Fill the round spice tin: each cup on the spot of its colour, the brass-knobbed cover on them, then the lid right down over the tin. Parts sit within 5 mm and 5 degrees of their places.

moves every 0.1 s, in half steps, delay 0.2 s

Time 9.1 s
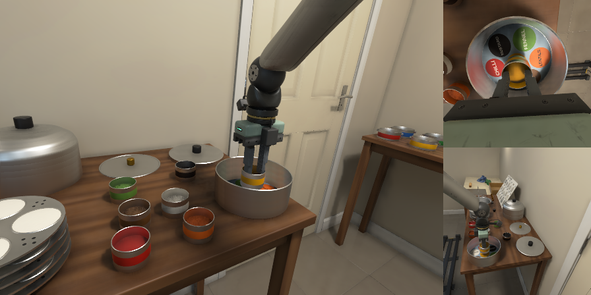C520 R523561378500600500586500551029e558448314

R500516500
R500508500
hold
R500502500500500500497
hold
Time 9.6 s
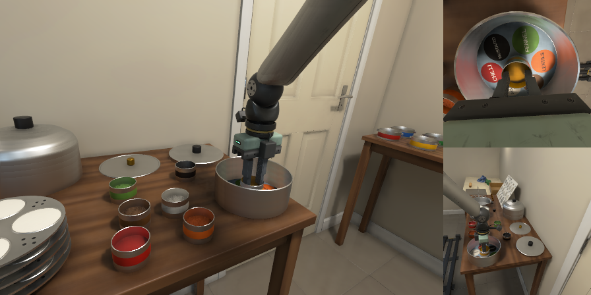C520 R523567378500600500586500551029e556449317

hold
R500502500500500500509
hold
hold
R500500500500500500497
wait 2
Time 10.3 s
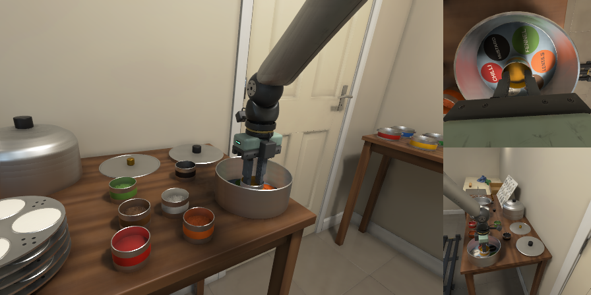C520 R522567378500600500586500551028e556449317

R500500500500500500497
hold
R500500500500500500497
hold
hold
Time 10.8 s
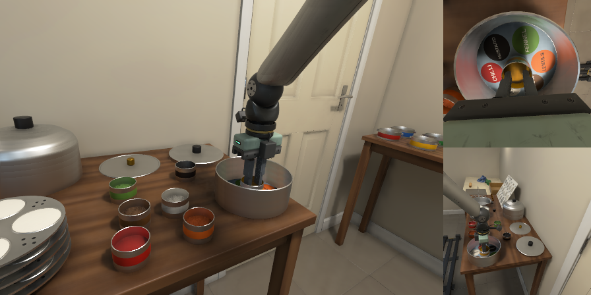C520 R523567378500600500586500551019e556449317

R500488500
R496472500500498500500
R483450507500496500500
R466438516500496500500
R442448528500496500500
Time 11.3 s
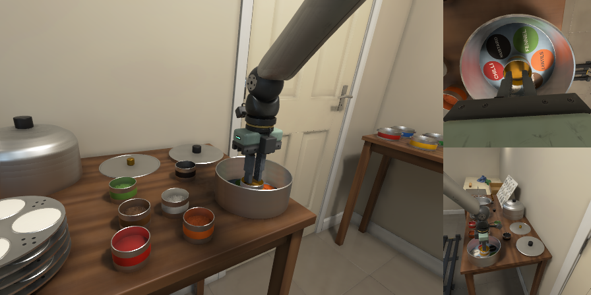C520 R522563378500600500586500552019e556449316

R418466535500494500500e456522522
R405486542498494499500e441534534
R401496545500494500500
R401502545500494500500
R402504543499492502500
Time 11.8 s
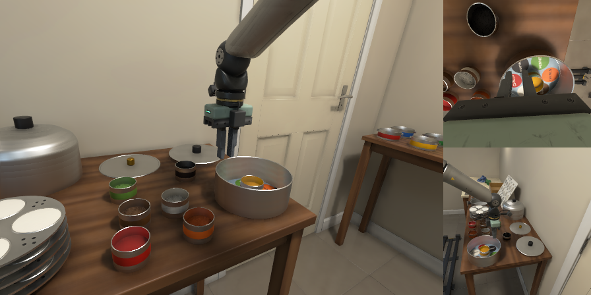C520 R502553387501600500583500556019e549452319

R414514538501494503500
R430526533502496501500
R456530519
R482528508500498500500
R497516501
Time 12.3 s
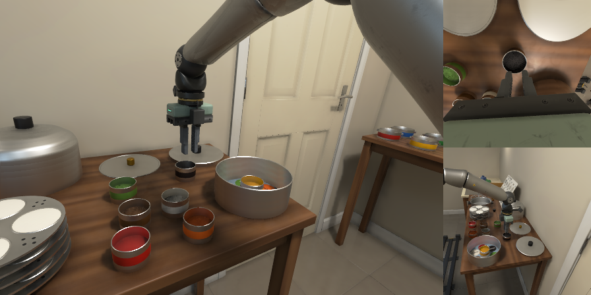C520 R479557397501600500580500560019e534466331

hold
hold
hold
R500512500
R500524500
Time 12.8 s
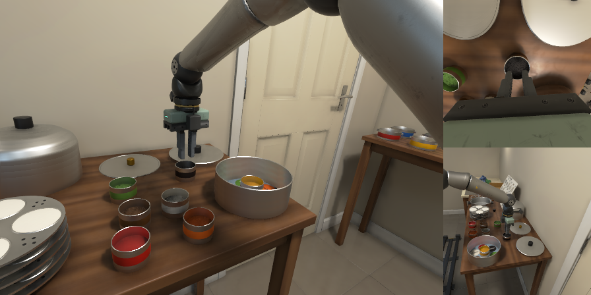C520 R478560397500600500580500561019e532469332

R500532500
R500532500
R500524500
R502514501
R502508501
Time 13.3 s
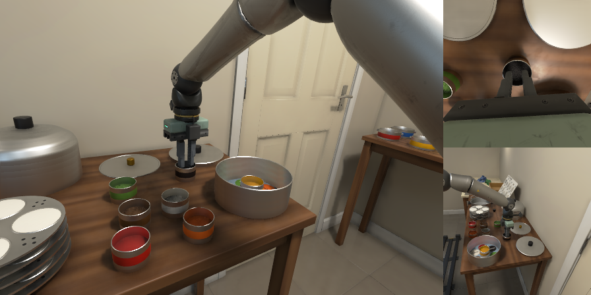C520 R478567397500600500580500561019e531471334

R500504500502500501514
hold
hold
hold
hold
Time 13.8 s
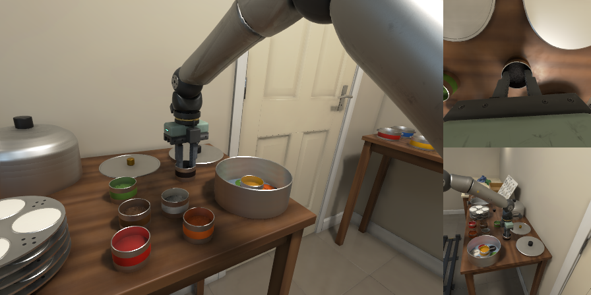C520 R478568397500600500580500561030e530471334

hold
R500490500
R500474500
R500452500
R503434499
R513420493
R527418487
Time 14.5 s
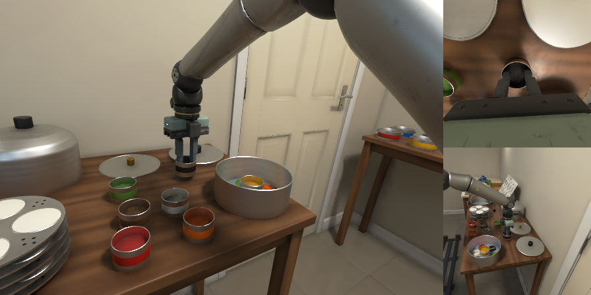C520 R478563397500600500580500561030e532470333

R551436477
R573460466
R584480461
R585494459
R579502463498500499500
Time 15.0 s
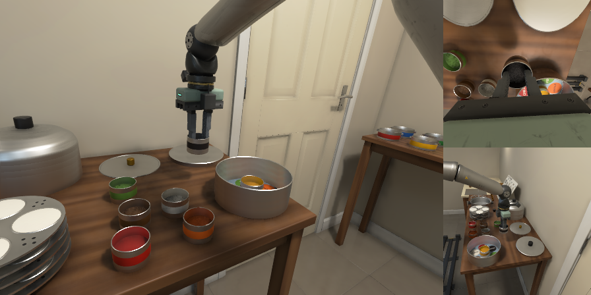C520 R489545392500600501580500560030e542458324

R567506468
R545512479
R522514489
R506510497
R503502499
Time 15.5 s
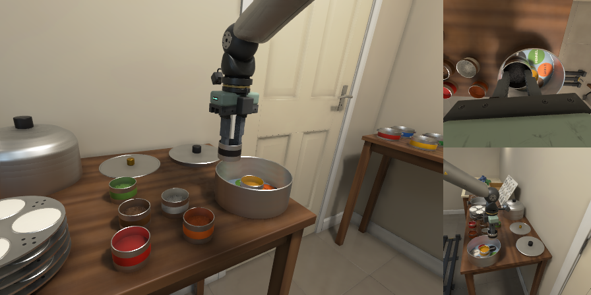C520 R508545383500600500580500561030e554449315

hold
hold
R497512501
R497524501
R497528501
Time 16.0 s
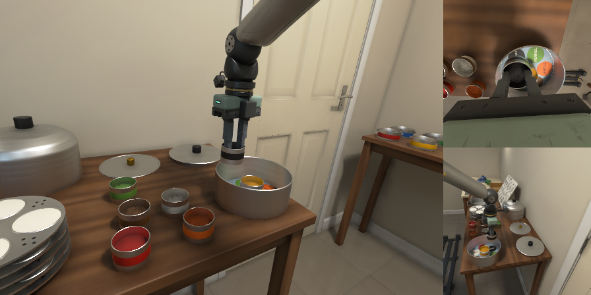C520 R509547383500600500580500561030e555449315

R500530500
R499532502
R499534502
R500538500
R501542498
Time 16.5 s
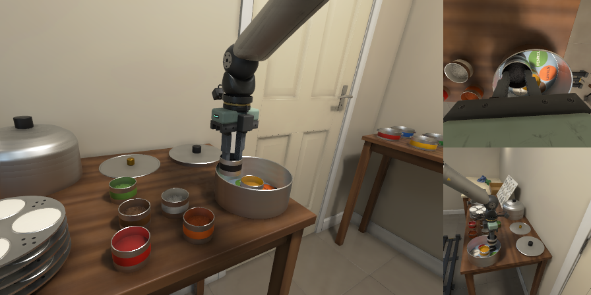C520 R508555383500600500580500561030e552451318

R500540500
R500536500
R500526500
R500514500
R500508500
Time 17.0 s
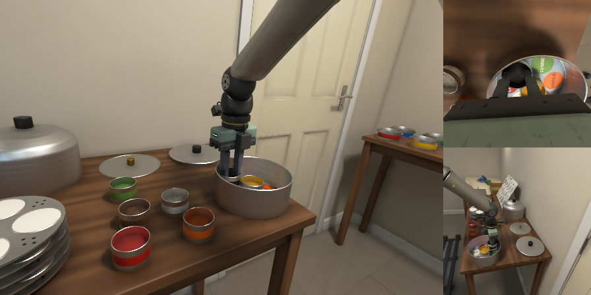C520 R509566383500600500580500561030e549454322

hold
hold
R500502500500500500497
hold
R500500500500500500497
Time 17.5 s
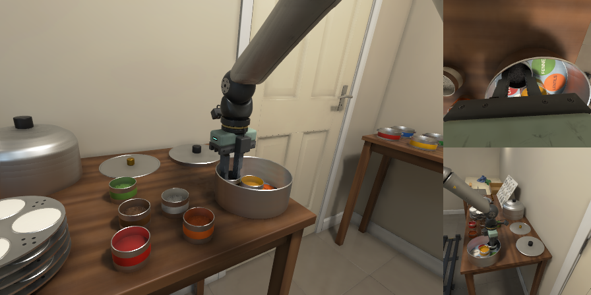C520 R509567383500600500580500561028e548454323

hold
R500500500500500500497
hold
hold
hold
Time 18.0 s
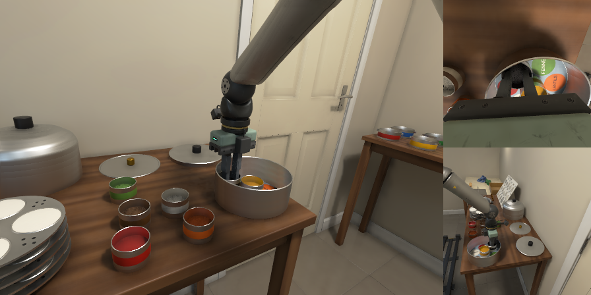C520 R509567383500600500580500561021e548454323

R500486500
R500470500
R500450500
R496436498
R486446488
R469466477
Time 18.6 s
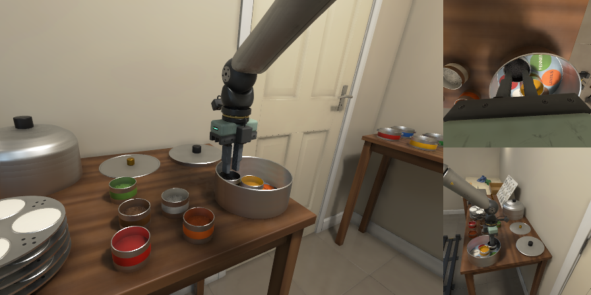C520 R508559383500600500580500561021e550452320

R446486457
R428496443
R419500436
R417500435
R415500434e464508478
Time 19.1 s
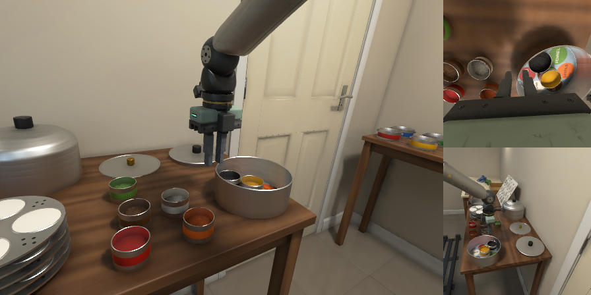C520 R495553373500600500580500560021e549450315

R415502434e461512479
R413502433e462514482
R417502435e461516484
R426514442
R440526454
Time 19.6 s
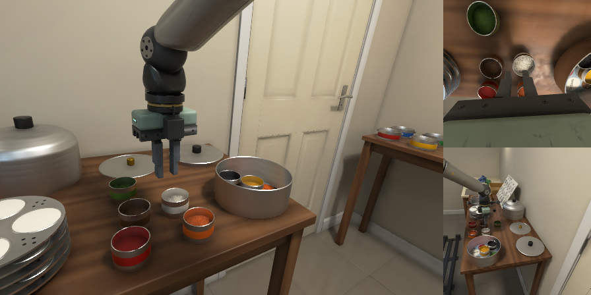C520 R472553354500600500580500560021e540453309

R464530474
R486528488
R497516496
hold
hold
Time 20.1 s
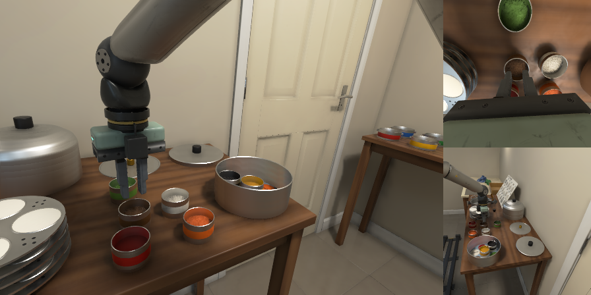C520 R461559346501600500580500560021e531458308

hold
R500512500
R500526500
R500534500
R500532500
R500524500
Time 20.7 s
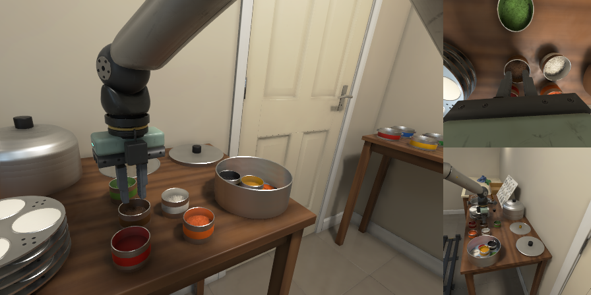C520 R461562346500600500580500561021e530459308

R500514500
R500506500
R500504500500500500512
hold
hold
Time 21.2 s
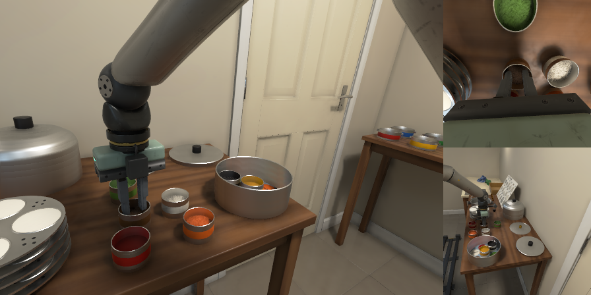C520 R461568346500600500580500561021e528461309

hold
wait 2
R502486501
R502470501
R502442501
R505420503
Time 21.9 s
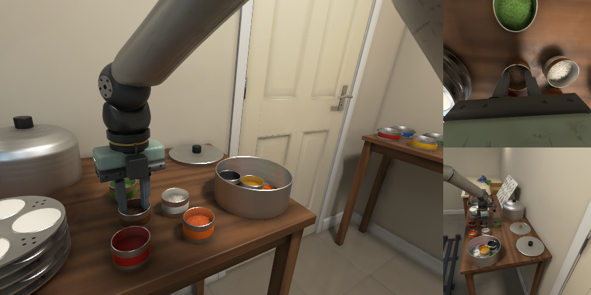C520 R461567346500600500580500561030e528460309

R525412509
R547420518
R572446527
R593474534
R603490537
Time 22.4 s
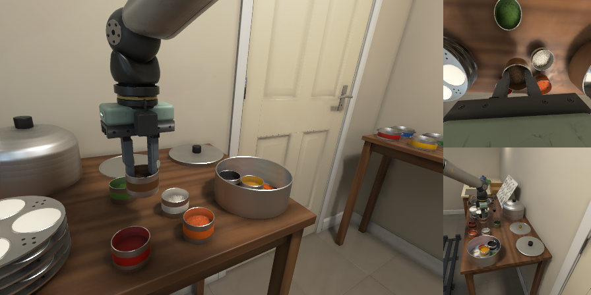C520 R466547348500600500580500561030e538453306

R602496539
R602500539
R605502538
R605500538
R602500539
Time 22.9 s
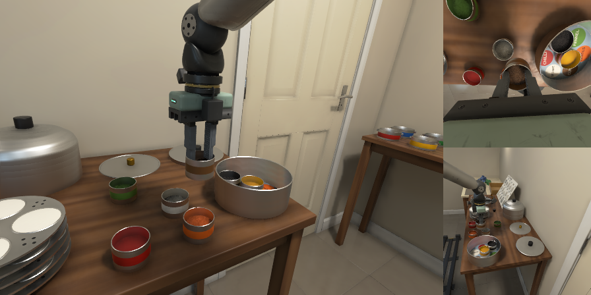C520 R493544358500600500580500561030e555446304

R602500539
R602500539
R595502535
R583504531
R557510521
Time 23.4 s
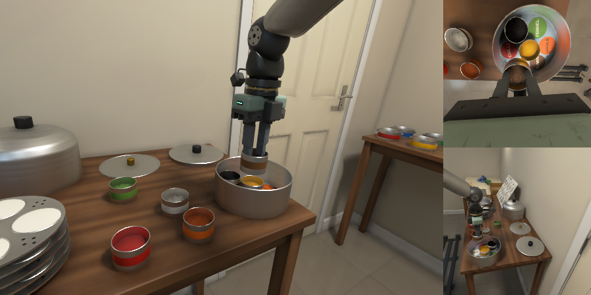C520 R522544368500600500580500561030e567443302

R530516512
R512510507
hold
R501500498
hold
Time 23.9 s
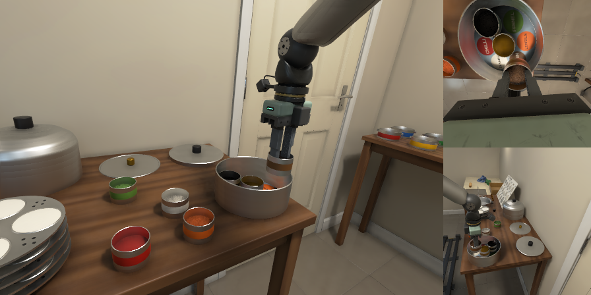C520 R535547374500600500580500561030e569442303

hold
R500510500
R501522498
R501528498
R503530499
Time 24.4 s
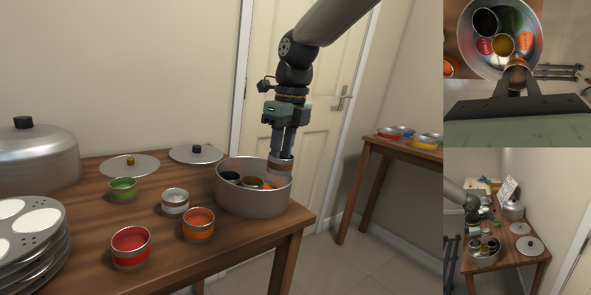C520 R536547373500600500580500561030e569443303

R502532501
R500534500
R500538500
R500542500
R500542500
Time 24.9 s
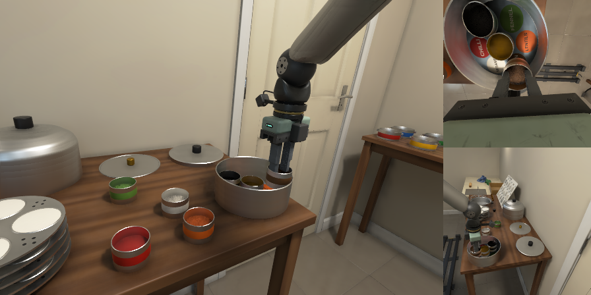C520 R536556373500600500580500561030e566444307

R500536500
R500524500
R500514500
R501508498
hold
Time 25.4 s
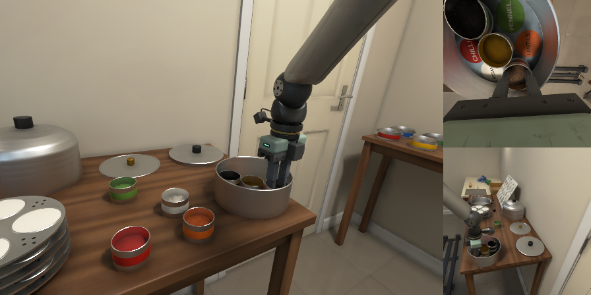C520 R536566373500600500580500561030e562446312

R500502500
R500502500500500500497
hold
R500502500500500500497
R500500500
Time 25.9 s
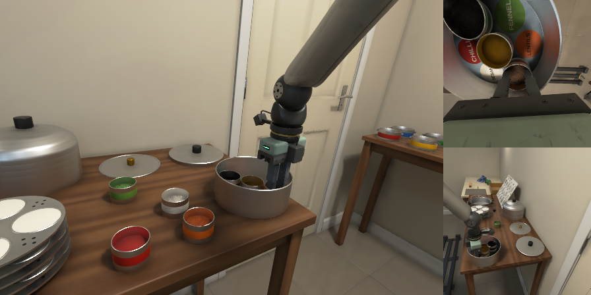C520 R536567373500600500580500561027e562446313

R500500500500500500497
hold
hold
R500486500500504500500
R500470500500510500500
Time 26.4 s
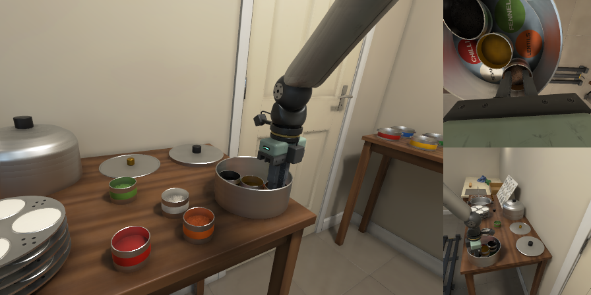C520 R536567373500600500580500561021e562446313

R498450499500520500500
R493438496500528500500
R477446483500530500500
R460466469500528500500
R443484458500530500500
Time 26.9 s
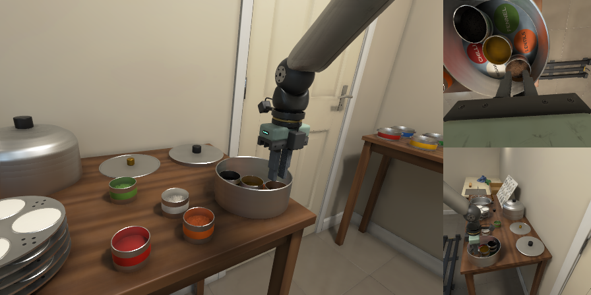C520 R535557373500600500587500549021e565444307

R434496449500534500500
R429500446500536500500
R429500446500536500500
R429500446499536502500
R429500446499536502500
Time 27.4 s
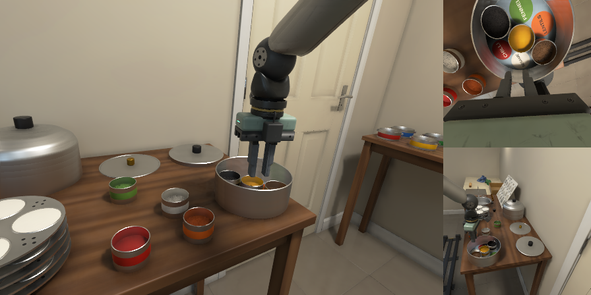C520 R520553361500600500598500520021e565443301

R429500446500536500500
R429504446500536500500
R435516452499536502500e461508493
R447526460499532502500
R468530476500524500500
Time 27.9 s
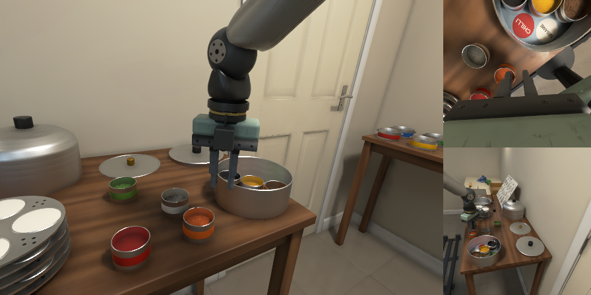C520 R500553346500600501599500486021e559444299

R487526491500516500500
R496516498
hold
hold
hold
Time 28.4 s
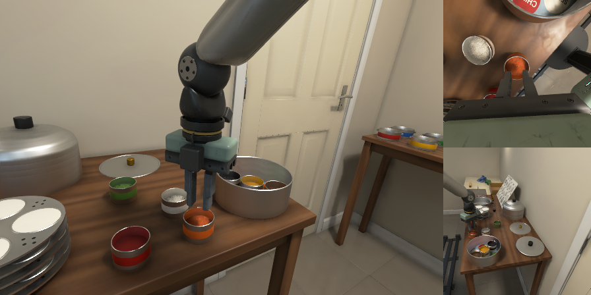C520 R492560340500600500594500466021e551446299

R500514500
R500526500
R499532502
R500530500
R500524500
R500516500
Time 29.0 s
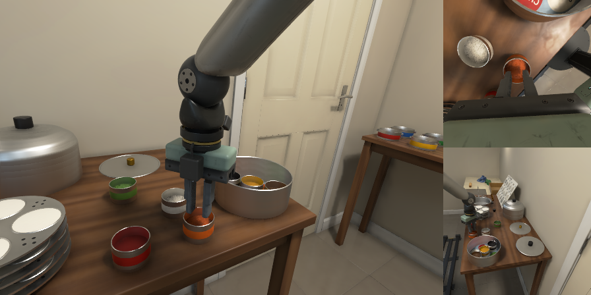C520 R492564340500600500594500467021e548447300

R500508500
R500504500500500500511
hold
hold
hold
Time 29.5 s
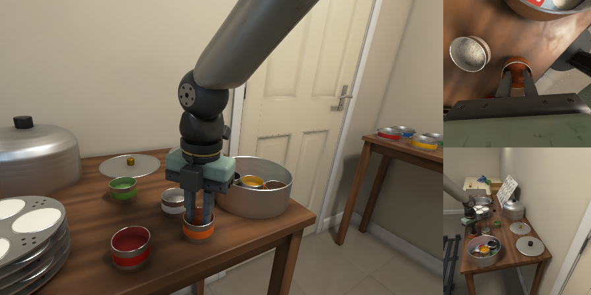C520 R492568340500600500594500467030e546448301

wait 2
R500488500
R500472500
R500446500
R503426504
R514416516
